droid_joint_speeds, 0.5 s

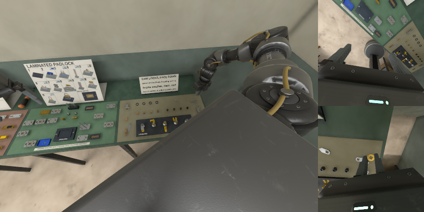R joints 77 72 -120 84 -47 0 -65, 379 -602 56, 1 0 -100, -20 -98 0, 20. L joints 124 25 -121 96 -71 29 158, 549 228 406, 0 0 -100, 0 -100 0, 110. Torso joints 917. Head -36 58. Camera 107 -41 746, 43 -31 -85, -58 -81 0

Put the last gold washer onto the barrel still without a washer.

[0.04, 0.13, 0.04, 0.65, -0.13, -0.39, 0.07, 0.89, 0.00, 0.00, 0.00, 0.00, 0.00, 0.00, 0.00, 0.00, 0.000, 0.00, 0.00]
